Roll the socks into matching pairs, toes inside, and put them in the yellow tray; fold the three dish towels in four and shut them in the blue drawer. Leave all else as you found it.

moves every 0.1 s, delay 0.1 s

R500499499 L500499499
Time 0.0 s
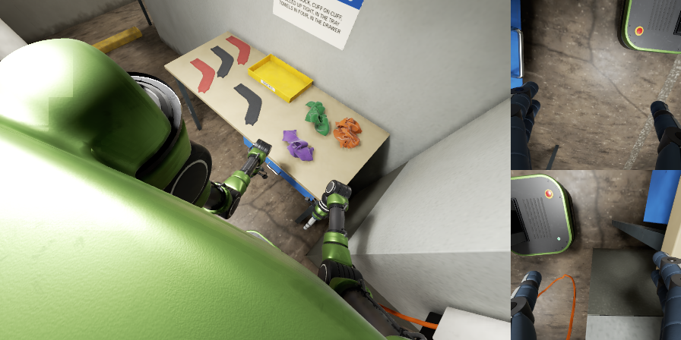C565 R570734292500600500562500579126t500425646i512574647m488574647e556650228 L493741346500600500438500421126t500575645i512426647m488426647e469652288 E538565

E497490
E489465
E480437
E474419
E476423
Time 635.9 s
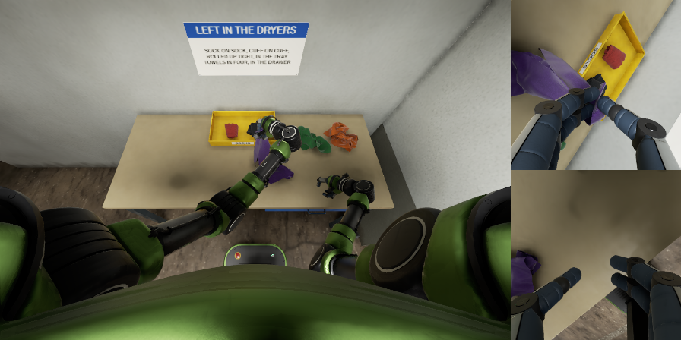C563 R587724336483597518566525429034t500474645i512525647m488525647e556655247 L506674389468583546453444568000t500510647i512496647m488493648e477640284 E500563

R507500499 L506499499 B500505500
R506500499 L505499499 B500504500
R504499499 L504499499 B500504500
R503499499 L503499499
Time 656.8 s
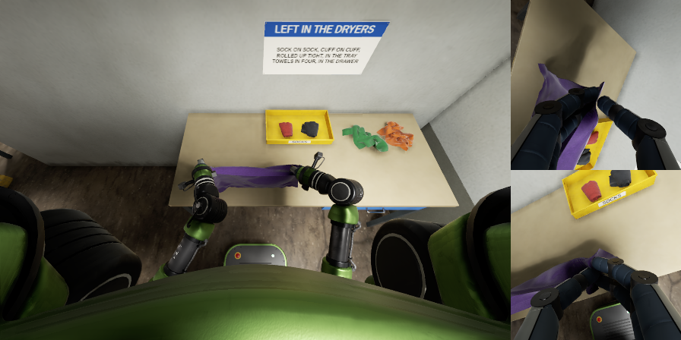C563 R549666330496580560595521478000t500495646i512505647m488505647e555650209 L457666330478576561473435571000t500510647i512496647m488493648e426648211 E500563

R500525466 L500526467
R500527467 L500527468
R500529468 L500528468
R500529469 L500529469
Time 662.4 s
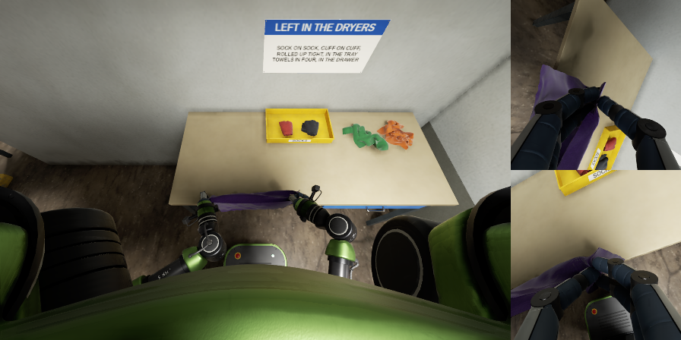C563 R549683309497580559595520478000t500495646i512505647m488505647e548638188 L457686307478577560473436572000t500510647i512496647m488493648e403639214 E500563

B484500500
hold
hold
hold
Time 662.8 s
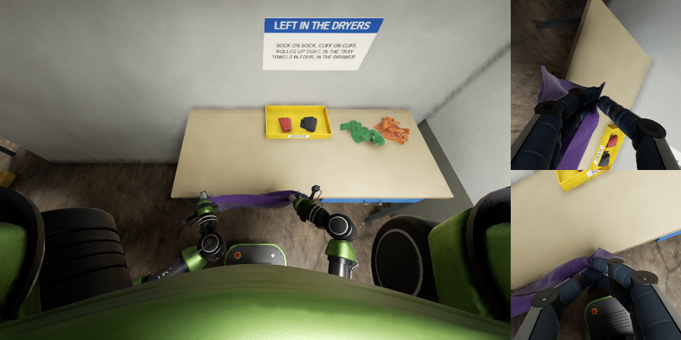C562 R540680315497580561595520478000t500495646i512505647m488505647e539637196 L448684313478576561473435571000t500510647i512496647m488493648e394638222 E500563

hold
hold
hold
hold
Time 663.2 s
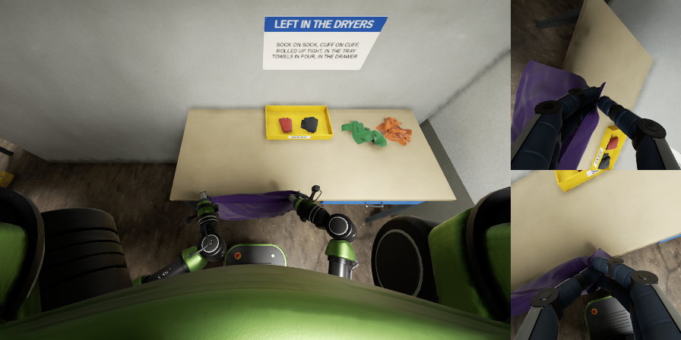C564 R539680307497580560595520478000t500495646i512505647m488505647e537635185 L448683305478577561474436572000t500510647i512496647m488493648e393637212 E500563

hold
hold
hold
hold
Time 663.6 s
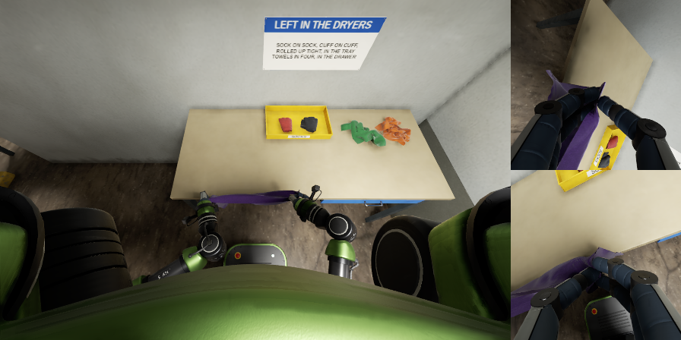C562 R545672315497580560595520478000t500495646i512505647m488505647e543628194 L453676313478576561473435571000t500510647i512496647m488493648e399630221 E500563

hold
hold
R500500499
R501504499 L501503500
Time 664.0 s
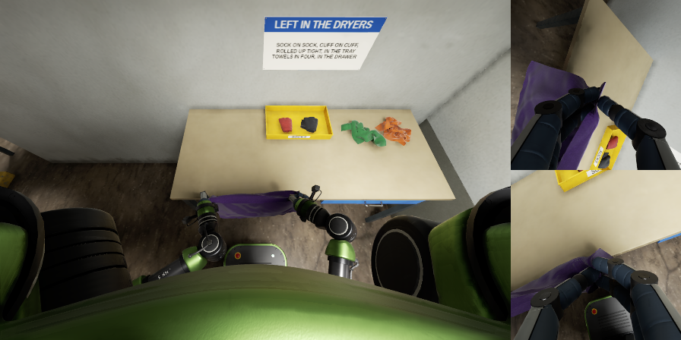C562 R545673314497580560595520478000t500495646i512505647m488505647e543628193 L453676312478576561473435572000t500510647i512496647m488493648e399630219 E500563

R501510501 L501507502
R501517503 L501512506
R501523505 L500516508
R500527507 L500519511
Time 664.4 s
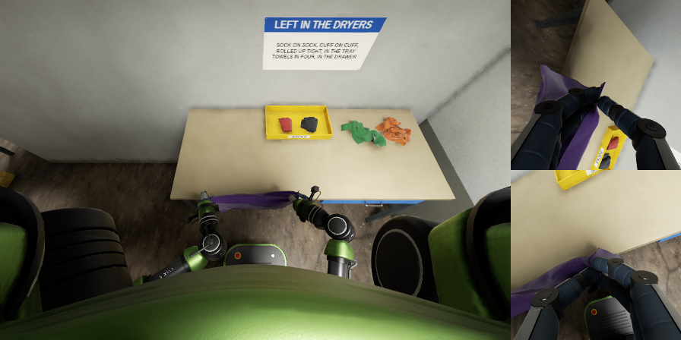C562 R545676314497580560595520478000t500495646i512505647m488505647e543629194 L453678313478576561473435571000t500510647i512496647m488493648e400630219 E500563

R501528508 L500521512
R500527510 L501521514
R500526512 L501521516
R500524516 L501521519
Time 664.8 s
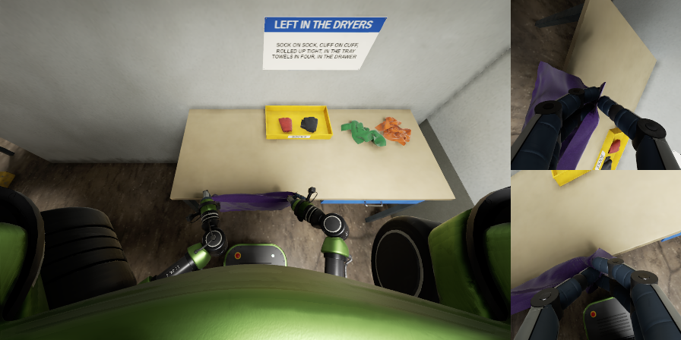C562 R545684317497580560595520478000t500495646i512505647m488505647e545631196 L453685317478576561473435571000t500510647i512496647m488493648e405632217 E500563

R501522519 L500521521
R501520523 L500520523
R501519526 L500518525
R500517528 L500517527
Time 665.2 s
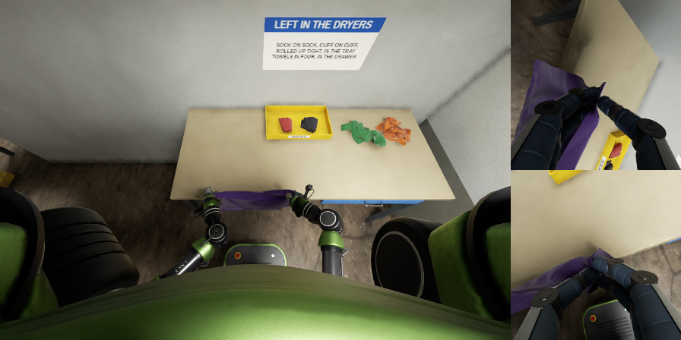C562 R545691323497580560595520478000t500495646i512505647m488505647e548635201 L453691323478576561473435571000t500510647i512496647m488493648e414636215 E500563

R500516529 L500516528
R500515529 L500515530
R500514530 L500514530
R501513531 L500513531
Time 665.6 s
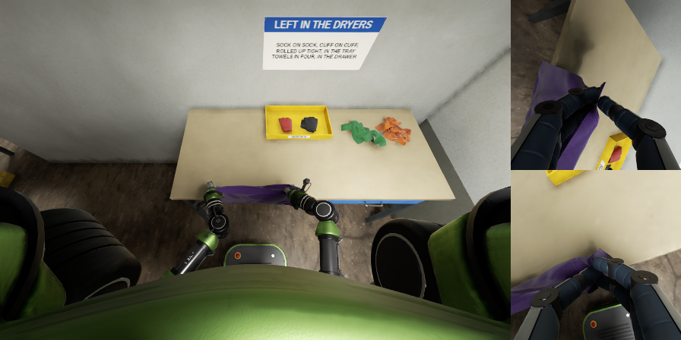C562 R544696332497580560595520478000t500495646i512505647m488505647e551640209 L453696332478576561473435572000t500510647i512496647m488493648e423640216 E500563

R500512532 L500512532
R500511533 L500512533
R500511533 L500511533
R500511533 L500511532
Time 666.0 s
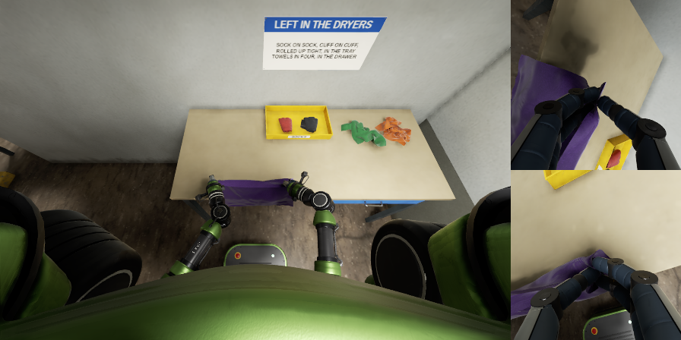C562 R545700342497580560595520478000t500495646i512505647m488505647e553644219 L453700342478576561473435572000t500510647i512496647m488493648e431643221 E500563

R500511533 L500511532
R500511532 L500511532
R500511532 L500511533
R500511532 L500511533
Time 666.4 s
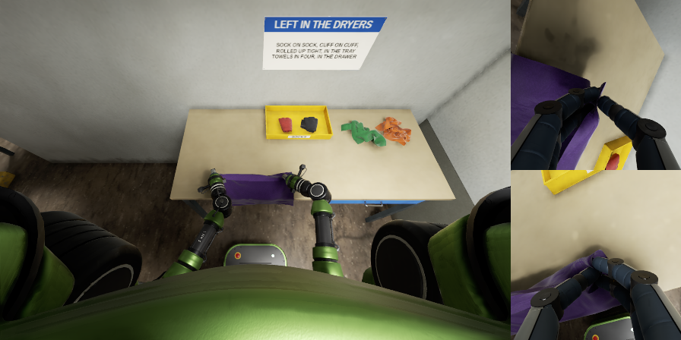C563 R545704352497580560595520478000t500495646i512505647m488505647e555647229 L453704352478576561473435572000t500510647i512496647m488493648e437646228 E500563

R500511532 L500510532
R500510532 L500510532
R500510532 L500509532
R500509532 L500509532
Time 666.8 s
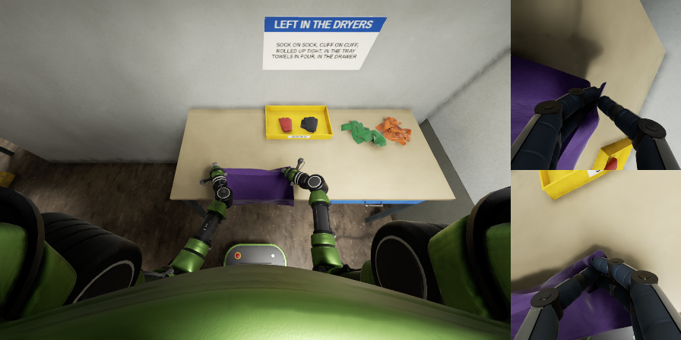C563 R544707362497580560595521478000t500495646i512505647m488505647e556648239 L453707362478576561473435572000t500510647i512496647m488493648e442648237 E500563

R500508532 L500508532
R500507532 L500508531
R500507531 L500507531
R500507531 L500507531
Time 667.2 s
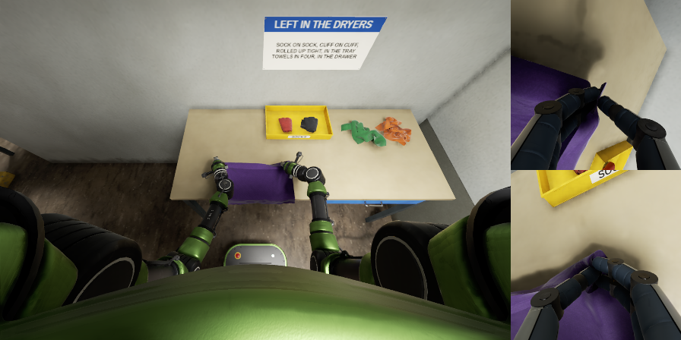C563 R544710372497580560595520478000t500495646i512505647m488505647e557649249 L453710372478576561473435572000t500510647i512496647m488493648e445649247 E500563

R500506531 L500506531
R500506530 L500506530
R500505530 L500506530
R500505530 L500505530
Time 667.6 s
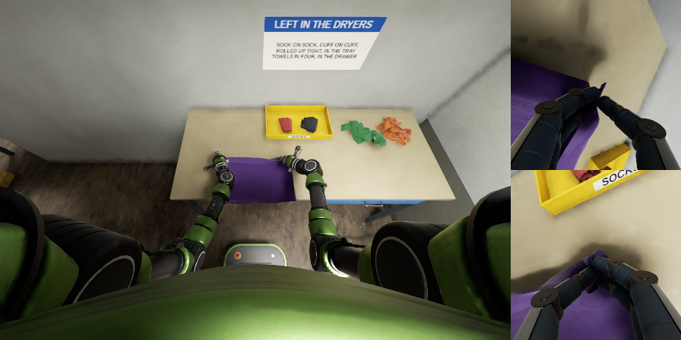C563 R540720377497580560595520478000t500495646i512505647m488505647e552655257 L448720378478576561474435572000t500510647i512496647m488493648e444656254 E500563

R500505530 L500505530
R500504530 L500504530
R500504529 L500504529
R500503528 L500503528
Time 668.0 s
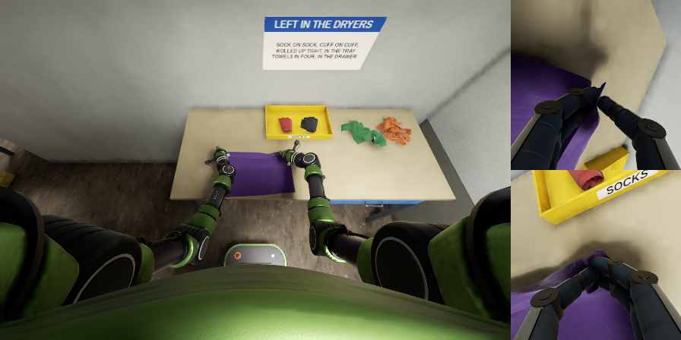C563 R540722386497580560595520478000t500495646i512505647m488505647e553654265 L448722386478576561474435572000t500510647i512496647m488493648e446654262 E500563

R500503526 L500503526
R500502522 L500502522
R500501517 L499501517
hold
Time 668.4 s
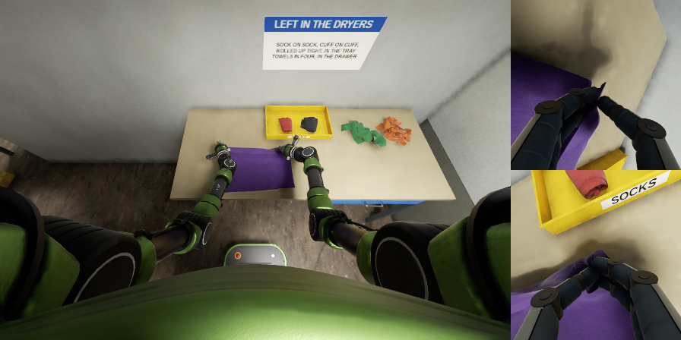C563 R540723393497580560595520478000t500495646i512505647m488505647e553651274 L448723394478576561474435572000t500510647i512496647m488493648e447652271 E500563

hold
L500499500
hold
hold
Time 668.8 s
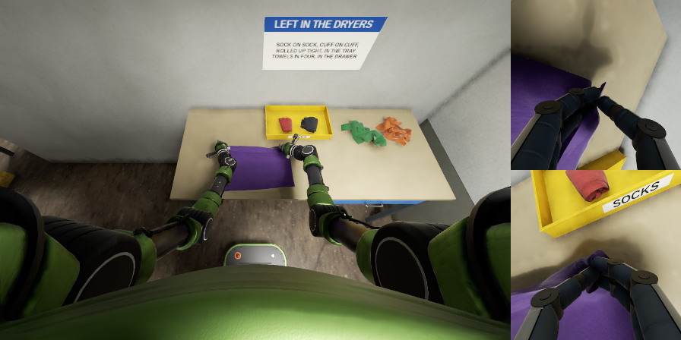C563 R540723395497580560595520478000t500495646i512505647m488505647e554650277 L448723396478576561474435572000t500510647i512496647m488493648e448651274 E500563

hold
hold
hold
hold
L499498498
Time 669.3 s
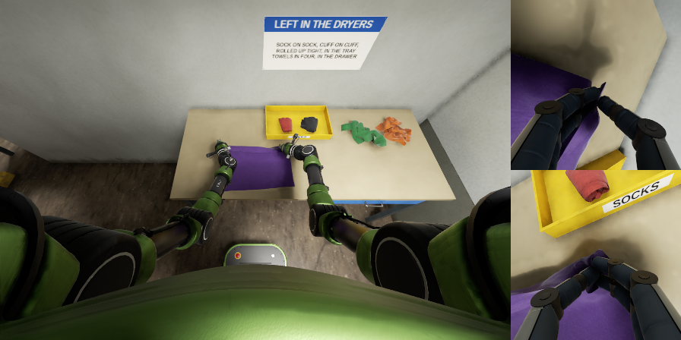C563 R540723395497580560595520478000t500495646i512505647m488505647e554650277 L448723396478576561474435572000t500510647i512496647m488493648e448651275 E500563

hold
hold
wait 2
R500498496 L500498495
R500496493 L500496491
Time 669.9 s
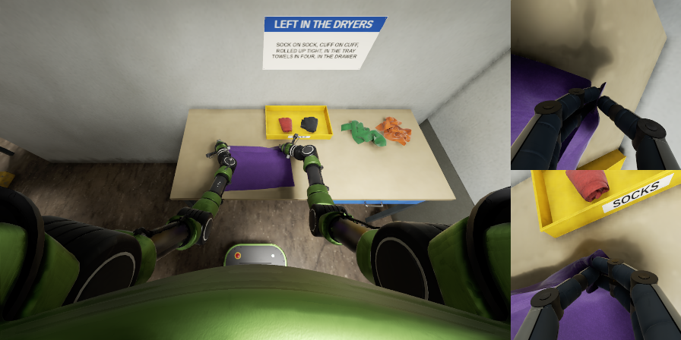C563 R540723395497580560595520478000t500495646i512505647m488505647e554650277 L448723396478576561474435572000t500510647i512496647m488493648e448651274 E500563

R500494487 L501494484
R500492483 L500493479
R501492479 L500492475
R501493477 L500493473
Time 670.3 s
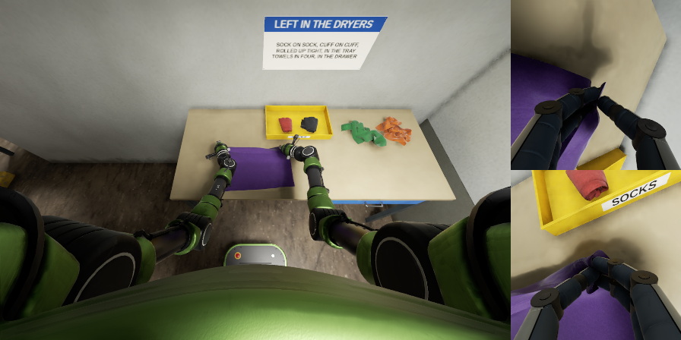C563 R540722392497580560595520478000t500495646i512505647m488505647e553651273 L448722392478576561474435572000t500510647i512496647m488493648e447652269 E500563

R501494476 L500494472
R501496476 L501496472
R501497476 L501497472
R501499476 L501499472
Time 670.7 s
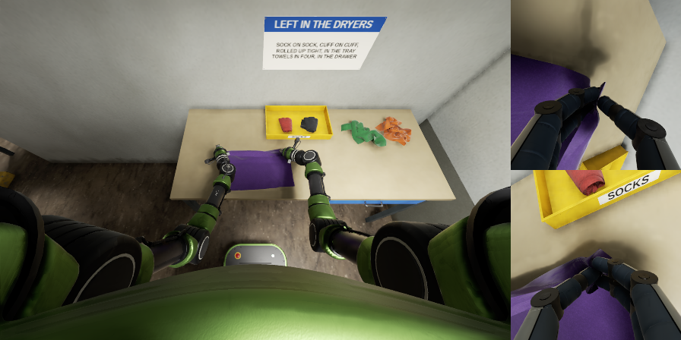C563 R540720386497580560595520478000t500495646i512505647m488505647e553653266 L448720384478576561474435572000t500510647i512496647m488493648e445655261 E500563

R501501475 L500501471
R501503475 L500503471
R501505475 L500505471
R501507475 L500506471
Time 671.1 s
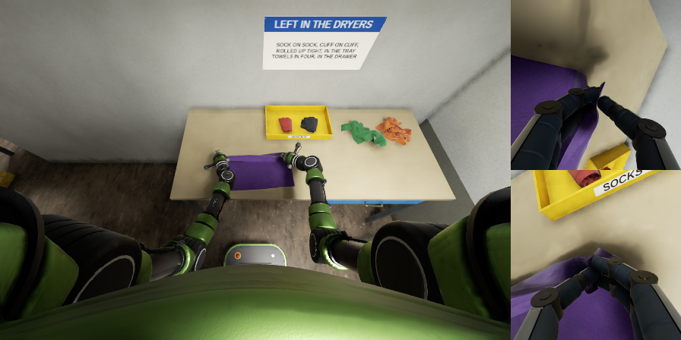C563 R541720379497580560595520478000t500495646i512505647m488505647e553655258 L448720376478576561474435572000t500510647i512496647m488493648e443656252 E500563

R501507476 L500508471
R501509476 L500508472
R501509477 L500510472
R501510477 L501510473
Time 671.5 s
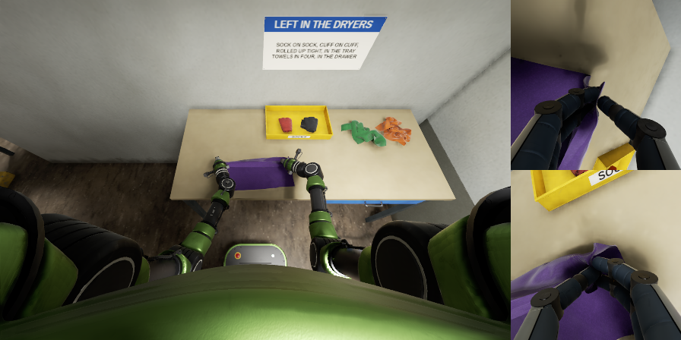C563 R541723372497580560595521478000t500495646i512505647m488505647e552656252 L448722367478576561474435572000t500510647i512496647m488493648e441656245 E500563

R501511477 L501511473
R501512478 L500512474
R500513478 L500513474
R500514479 L500514475
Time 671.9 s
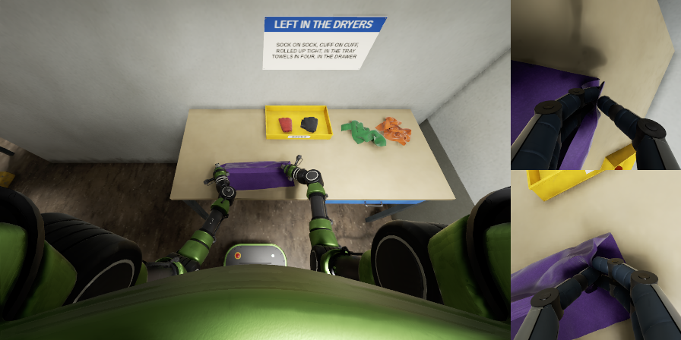C563 R546719371497580560595521478000t500495646i512505647m488505647e557649252 L453719365478576561473435571000t500510647i512496647m488493648e445649245 E500563

R500515479 L500515475
R501516479 L500516476
R501516480 L501517476
R501517480 L500517477
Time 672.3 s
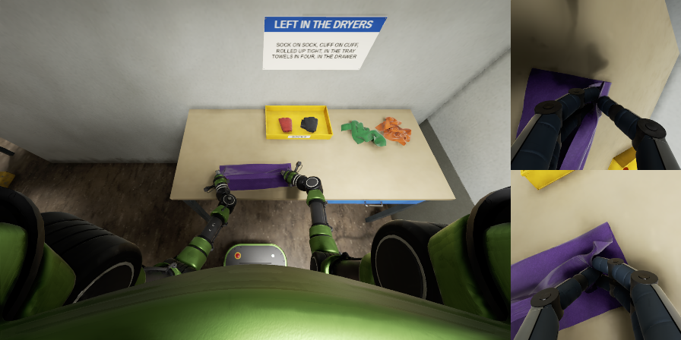C563 R546724365497580560595521478000t500495646i512505647m488505647e557649248 L454723357478576561473435572000t500510647i512496647m488493648e443649241 E500563

R501517481 L500517478
R501516483 L500516480
R501514486 L500515483
R500512489 L500512487
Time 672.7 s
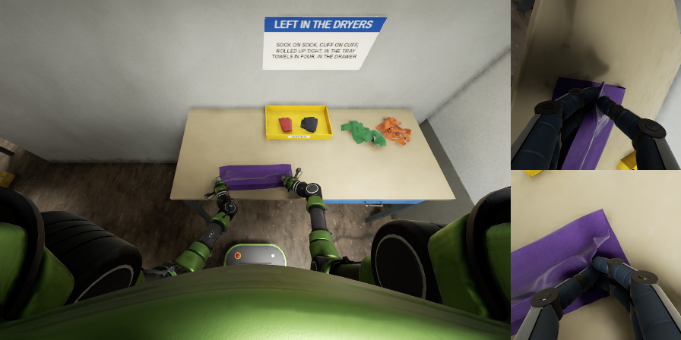C563 R546729359497580560595521478000t500495646i512505647m488505647e556649245 L454729351478576561473435571000t500510647i512496647m488493648e442648239 E500563

R500507493
hold
R500501497 L500501498
hold
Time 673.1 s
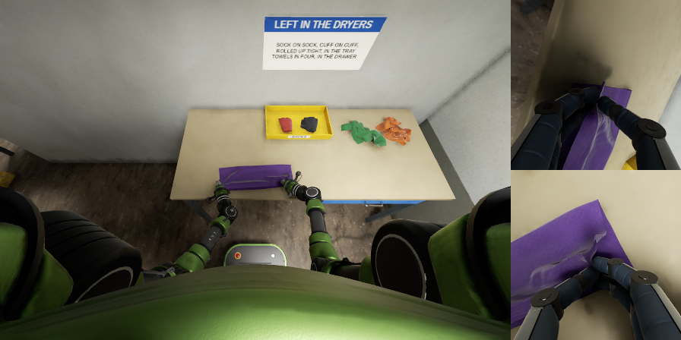C563 R547732356497580560595521478000t500495646i512505647m488505647e556649244 L454732348478576561473435571000t500510647i512496647m488493648e441648239 E500563

hold
hold
R502501500496499501500 L499502499497500499500
R504503501492498501500 L499504500493500498500
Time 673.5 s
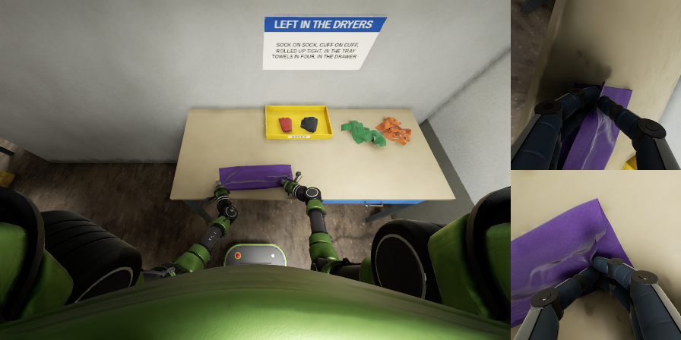C563 R547732356497580560595520478000t500495646i512505647m488505647e556649244 L454732348478576561473435572000t500510647i512496647m488493648e441648239 E500563

R505505502488497502500 L499506501490500497500
R506506502486497502500 L500506502489500496500
R506506502486497502500 L500507502489500496500
R506507501486497502500 L500507501489500496500
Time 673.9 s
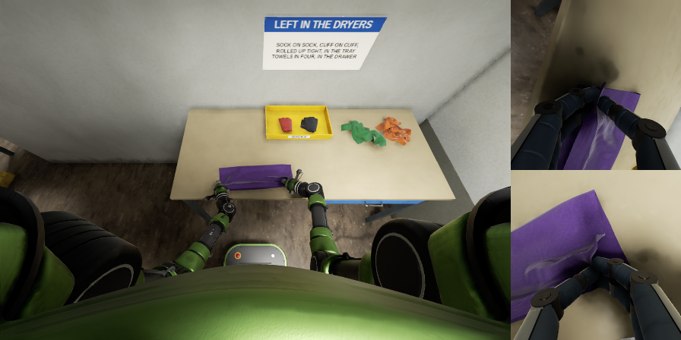C563 R548734357493586550596520479000t500495646i512505647m488505647e557649249 L454734348480583553471444577000t500510647i512496647m488493648e442648240 E500563

R506506502486496502500 L500506501489501496500
R506505502487496502500 L499505501490501496500
R505504501490497502500
R503502500494499501500
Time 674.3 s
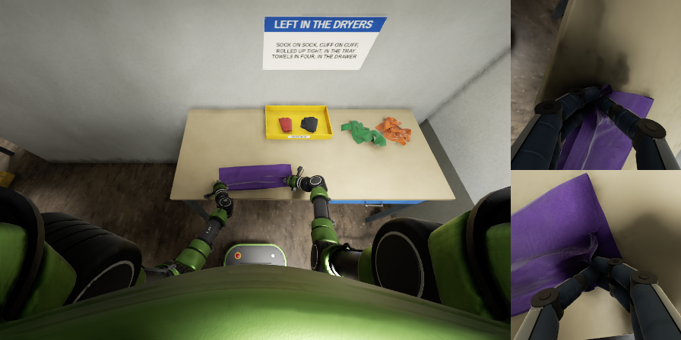C563 R549736357489592537596519480000t500495646i512505647m488505647e558649256 L454736348484589543470454584000t500510647i512496647m488492648e443649241 E500563

hold
L500500499499500500500
hold
hold
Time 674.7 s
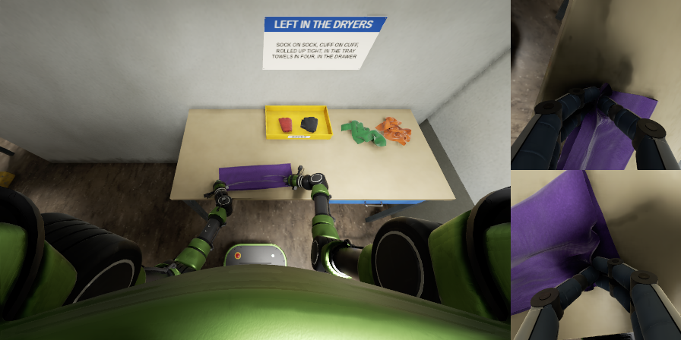C563 R545744351489594533596519479000t500495646i512505647m488505647e553656253 L449744343485590541470457585000t500510647i512496647m488492649e438656236 E500563

hold
R501500500499500499500t500524486i500481490m500481490 L499499499496500499500t500473485i500520489m500523488
R502499500497499497500t500512492i500492494m500491494 L499498498492500497500t500484491i500509494m500512493
R503499499495499496500t500489499i500511499m500511499 L499498498488499496500t500506498i500488499m500491498
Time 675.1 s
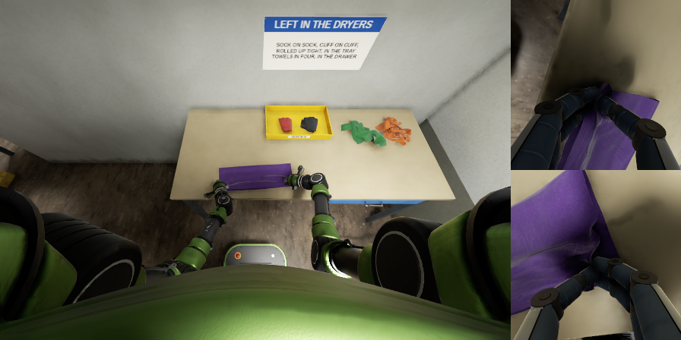C563 R550737357489594532596519479000t500495646i512505647m488505647e559649259 L454737348486591539469458586000t500510647i512496647m488492649e444649241 E500563

R504499499495499496500t500474500i500526500m500527500 L500498497487499495500t500520499i500473500m500482498
R504499499494499496500t500474501i500524500m500527500 L500499497486500495500t500524500i500473500m500481499
R504499499494499496500t500478500i500522500m500521500 L501499497486500494500t500521500i500478500m500479499
R503500499494499496500t500490500i500511500m500514500 L501500497485500494500t500510500i500490500m500487500
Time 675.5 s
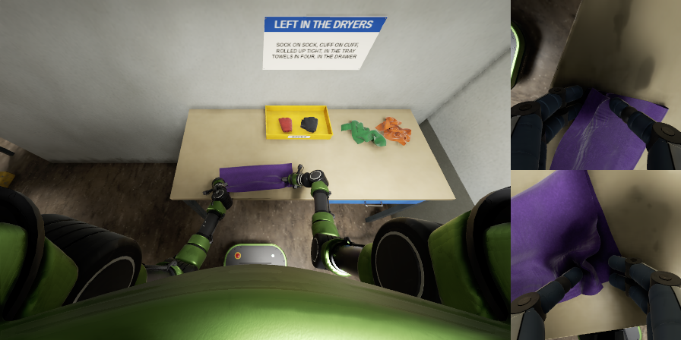C563 R551737357492596527597513479036t500472646i512526647m488526646e559648261 L454737347490596526467472590036t500528646i512473647m488477647e444649242 E500563

R503501499495499496500i500505500m500509500 L501500497486500495500m500490500
R503501499496499496500m500507500 L501500497489501496500m500494500
R504500499497499497500 L502499496493501497500m500498500
R504500499497499498500m500504501 L502499496496500498500m500501500
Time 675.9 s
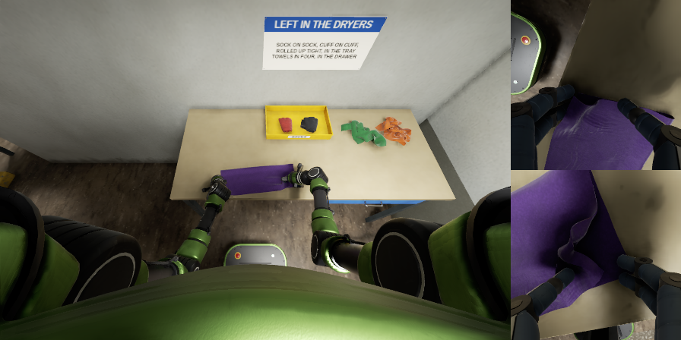C563 R552737357496598521598508480051t500466646i512533647m488535646e559648263 L454737346495599512466487593051t500535645i512467647m488465646e445649246 E500563

R504499499498499499500 L502499496497500499500
R504499499498499499500m500501501 L501499496
R504500499498498499500 L501499496498500499500
R504500499m500499501 L501499495498500499500
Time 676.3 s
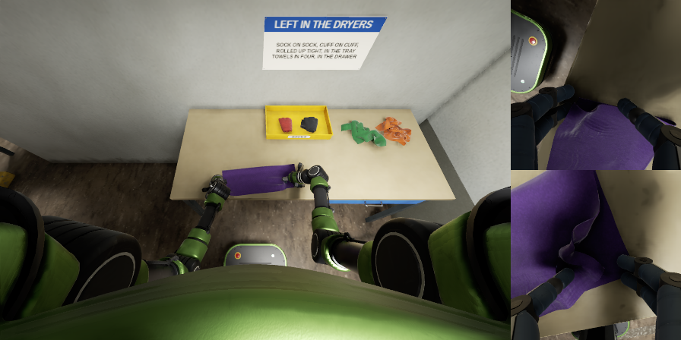C563 R554737356498598519598506481052t500466646i512533647m488537647e559648265 L455737345496600509466490594051t500535645i512467647m488466646e446649246 E500563

R504500499498499499500m500499500 L501500495498500499500
R504500499499499499500m500499500 L501500495
R504500499498499499500m500499500 L501500496498500499500
R504500499 L502500496
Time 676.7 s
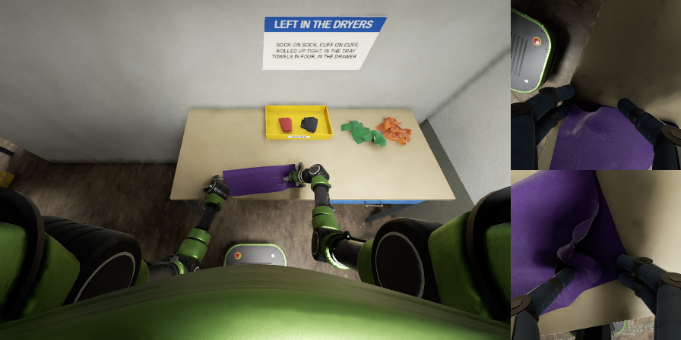C563 R550744351499599517598505481051t500466646i512533647m488535647e554655260 L450744339497600507466492594051t500535645i512467647m488467646e440656240 E500563

R504500499498499499500m500499500 L501500496498500499500
R503500499499499499500
L500500497499500500500
R500499499
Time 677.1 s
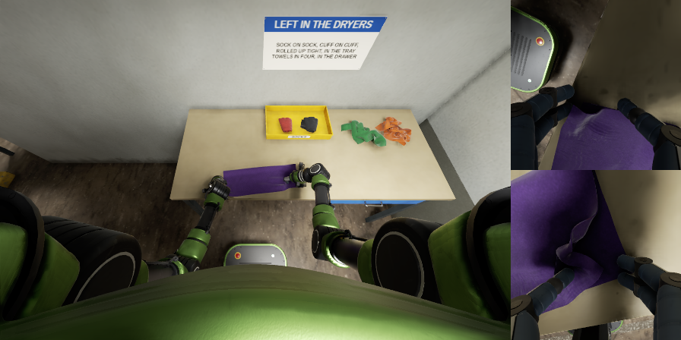C563 R551744350500599515598503483050t500466646i512533647m488533647e555655261 L451744338498600505466495594051t500535645i512467647m488467646e440656240 E500563

hold
L500499499
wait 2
R500496499 L500496499
R500492499 L500492499
R500487499 L499487499
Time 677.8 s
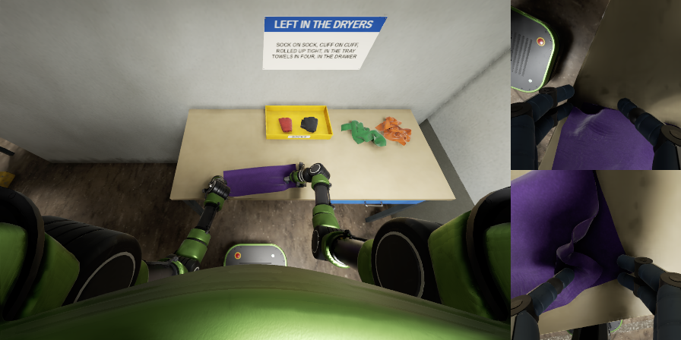C563 R551744350500599515598503483050t500466646i512533647m488533647e555655261 L451744338498600505466495594051t500535645i512467647m488467646e440656240 E500563

R500483499 L498483499
R500479499 L497479499
R500477499 L497478499
R501476500 L496477499
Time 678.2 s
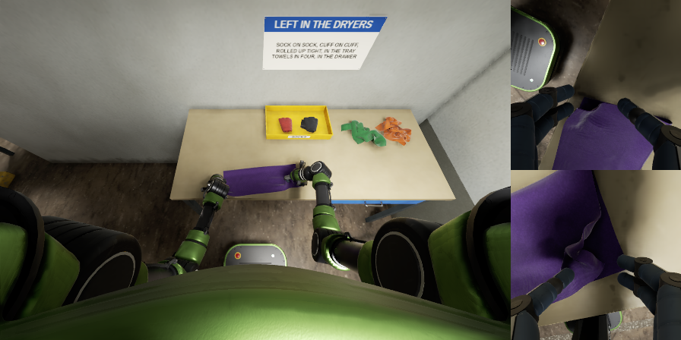C563 R551739350499599515598503483050t500466646i512533647m488533647e554655259 L450739337498600505466495594051t500535645i512467647m488467646e440656238 E500563

R503476501 L495476499
R506477502 L494476499
R508477503 L493477499
R509478504 L493478500
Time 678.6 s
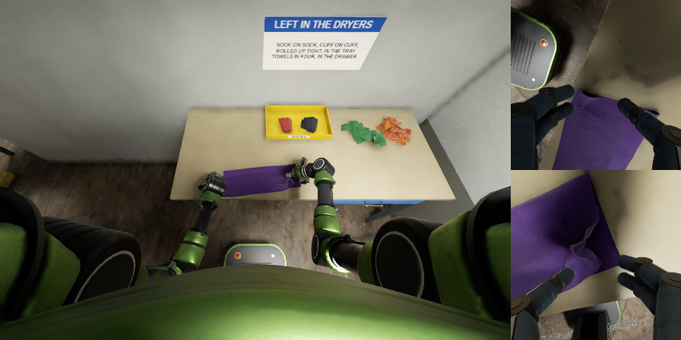C563 R557725357499599515599503483050t500466646i512533647m488533647e559648263 L454724343498600505466495594051t500535645i512467647m488467646e445649241 E500563

R510479504 L493480499
R509483504 L493483499
R508487503 L494487499
R505491502 L495491499
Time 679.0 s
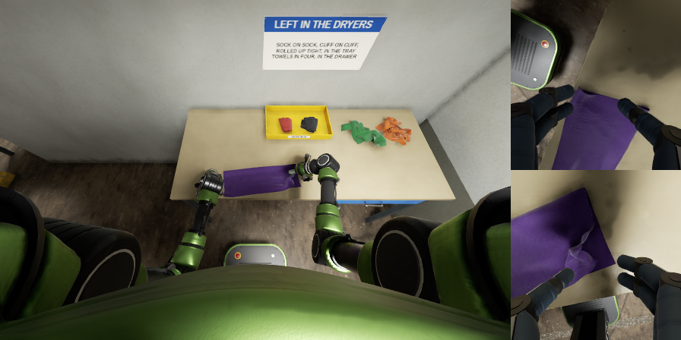C563 R560719358499599515599503483050t500466646i512533647m488533647e560648263 L452719343498600505466495594051t500535645i512467647m488467646e445649240 E500563

hold
hold
L500499499
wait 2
R496502499499502500500t500496500i500504500m500504500
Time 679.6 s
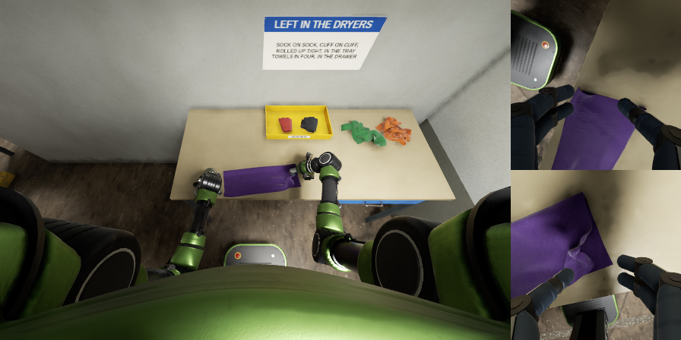C563 R556724353499599515598503483050t500466646i512533647m488533647e555655258 L446724337498600505466495594051t500535645i512467647m488467646e439656234 E500563

R492505499498504500500
R487508500497506500500t500496500i500504500m500504500
R483511500497508500500
R480513500496511500500
